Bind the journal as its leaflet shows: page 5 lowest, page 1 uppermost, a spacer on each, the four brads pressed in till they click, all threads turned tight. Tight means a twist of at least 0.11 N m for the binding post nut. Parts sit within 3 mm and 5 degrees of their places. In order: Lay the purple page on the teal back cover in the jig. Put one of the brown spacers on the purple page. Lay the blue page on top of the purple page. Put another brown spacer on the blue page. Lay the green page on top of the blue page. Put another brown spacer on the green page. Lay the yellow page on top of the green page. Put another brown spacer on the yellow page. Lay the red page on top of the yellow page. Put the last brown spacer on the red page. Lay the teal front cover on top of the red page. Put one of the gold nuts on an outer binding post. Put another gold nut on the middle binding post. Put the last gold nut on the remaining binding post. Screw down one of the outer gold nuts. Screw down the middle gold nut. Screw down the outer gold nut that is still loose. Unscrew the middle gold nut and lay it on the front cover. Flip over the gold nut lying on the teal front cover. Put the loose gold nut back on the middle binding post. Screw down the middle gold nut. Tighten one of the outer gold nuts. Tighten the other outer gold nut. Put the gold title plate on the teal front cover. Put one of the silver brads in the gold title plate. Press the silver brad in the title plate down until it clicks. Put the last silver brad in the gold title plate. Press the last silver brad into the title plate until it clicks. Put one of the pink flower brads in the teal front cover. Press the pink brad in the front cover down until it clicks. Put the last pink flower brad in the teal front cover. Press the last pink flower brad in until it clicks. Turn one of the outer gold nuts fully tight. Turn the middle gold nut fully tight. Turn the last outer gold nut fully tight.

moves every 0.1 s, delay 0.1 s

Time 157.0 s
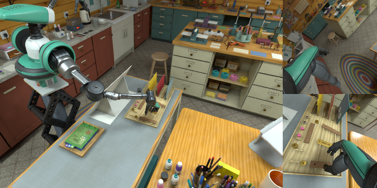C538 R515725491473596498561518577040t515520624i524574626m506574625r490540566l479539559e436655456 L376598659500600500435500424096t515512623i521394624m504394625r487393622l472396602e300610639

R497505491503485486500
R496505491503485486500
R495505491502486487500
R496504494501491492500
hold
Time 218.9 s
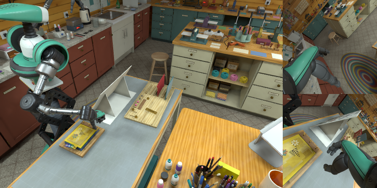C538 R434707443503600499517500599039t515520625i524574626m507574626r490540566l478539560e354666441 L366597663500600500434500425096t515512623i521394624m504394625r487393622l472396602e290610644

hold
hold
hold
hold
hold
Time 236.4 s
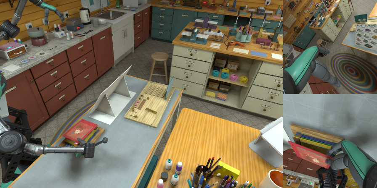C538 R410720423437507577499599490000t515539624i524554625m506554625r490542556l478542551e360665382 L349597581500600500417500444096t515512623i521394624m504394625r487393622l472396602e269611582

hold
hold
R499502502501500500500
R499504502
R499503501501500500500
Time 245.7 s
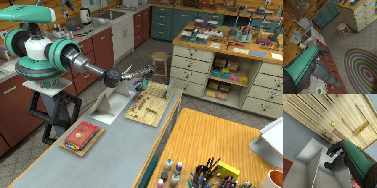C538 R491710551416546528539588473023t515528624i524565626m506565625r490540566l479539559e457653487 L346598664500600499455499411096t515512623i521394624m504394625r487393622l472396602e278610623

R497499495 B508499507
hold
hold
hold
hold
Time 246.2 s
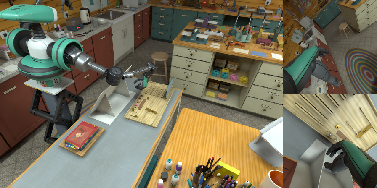C538 R491709555415546527539588474023t515528624i524565626m506565625r490540566l479539559e460652491 L344597665500600500457500410096t515512623i521394624m504394625r487393622l472396602e277610626

hold
hold
hold
hold
Rt501500500i500501500
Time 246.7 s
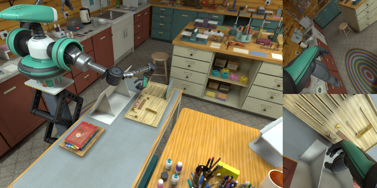C538 R491710555415546527539588474023t515528624i524565626m506565625r490540566l479539559e460652491 L345598665500600500457500410096t515512623i521394624m504394625r487393622l472396602e277610625

Rt518508500i500510501m500507502r500500502
Rt540525491i502542496m500523505r499502521l500499507
Rt548543476i502560486m499555499r496532550l495510532
Rt532554461i502560473m498575478r493584542l486546543
Rt504553457i500533480m498556476r493600507l480575522
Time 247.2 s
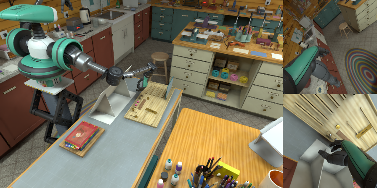C538 R491710555415546527539588474038t563559610i526617619m506607629r488554607l479542582e460652491 L345598665500600500457500410096t515512623i521394624m504394625r487393622l472396602e277610625

Rt488536470i500514488r497566485l483568496
Rt496512488m499507494
Rt497499503i501497503m500490507r501500500l500512490
Rt495491513i502488510m500441520r501473515l503494504
Rt485485517i502478516m501400493r505420508l509452514
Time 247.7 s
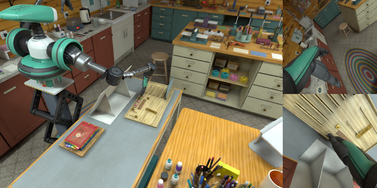C538 R491710555415546527539588474025t562599577i527637604m504641613r483637605l459618590e460652491 L345598665500600500457500410096t515512623i521394624m504394625r487393622l472396602e277610625

Rt476481515i502481512m501411451r507404466l517422490
Rt478487508i501488507m504454440r505435441l515433459
Rt486494502i500491504m501491464r502480450l514471453
Rt495497501i500493503m499499492r500500479
Rt499497501m500500496
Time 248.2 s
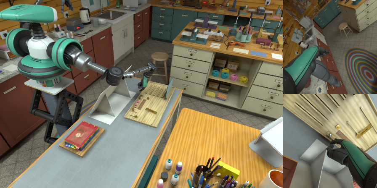C538 R491710555415546527539588474000t533581594i529613620m506540567r490538562l478537559e460652491 L344598665500600500457500410096t515512623i521394624m504394625r487393622l472396602e277610625

R500501499501499499500r500500498l500500498
R501501497503494494500t500498500l500500499
R502500495505489489500l500500499
R503500493506487486500t500500499
R502500493507486486500
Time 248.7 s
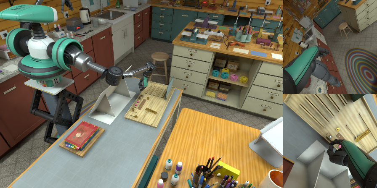C538 R492710553418553521550585483000t533578595i529610621m506540564r490538559l478537555e460649488 L345598665500600500457500410096t515512623i521394624m504394625r487393622l472396602e277610625

R502501493507486486500
R501501494507486486500e494488479
R501501494507486486500
R501502493507486486500
R502502492507487486500
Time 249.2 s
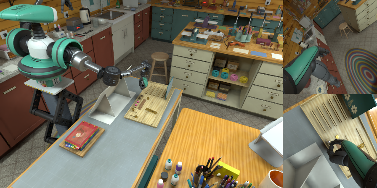C538 R493710549429570510570571507000t533578594i529610621m506540564r490538559l478537555e458643478 L344598665500600500457500410096t515512623i521394624m504394625r487393622l472396602e277610625

R502501492507487486500
R502501491507487486500
R501502491507486486500
R501502490506486486500
R501502490506486486500
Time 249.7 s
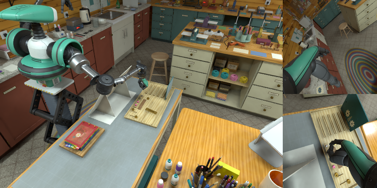C538 R495711545447584505581549533000t533578594i529610621m506540564r490538559l478537555e449652468 L345598665500600500457500410096t515512623i521394624m504394625r487393622l472396602e277610625

R502502490507486486500
R502503489507486486500
R502503488507487486500
R502503487507487487500
R502503486507486487500
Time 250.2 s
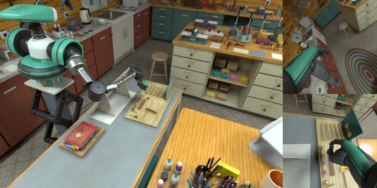C538 R497711539468594506579523556000t533578594i529610621m506540564r490538559l478537555e438658460 L345598665500600500457500410096t515512623i521394624m504394625r487393622l472396602e277610625

R503504485507486486500
R503504484507486486500
R503505483507486486500
R504505482507486486500
R504505481507486486500
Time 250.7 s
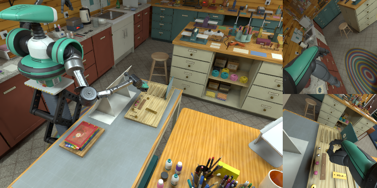C538 R499713531489599513566497575000t533578594i529610621m506540564r490538559l478537555e426663455 L344598665500600500457500410096t515512623i521394624m504394625r487393622l472396602e277610625

R505505480507486486500
R504505480507486486500
R505505480507486486500
R504505483506487487500
R503504489504492492500
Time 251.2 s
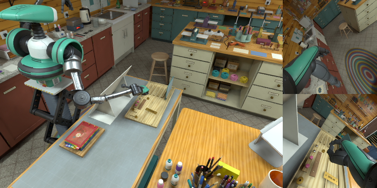C538 R503714522508596525543474586000t533578594i529610621m506540564r490538559l478537555e416669454 L344598665500600500457500410096t515512623i521394624m504394625r487393622l472396602e277610625

hold
hold
hold
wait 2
R501501498
hold
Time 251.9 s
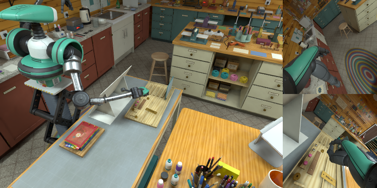C538 R503715520512595528538470588000t533578594i529610621m506540564r490538559l478537555e414671455 L344598665500600500457500410096t515512623i521394624m504394625r487393622l472396602e277610625

hold
hold
Re501494495
Re505484489
Re508475484
Re510469483
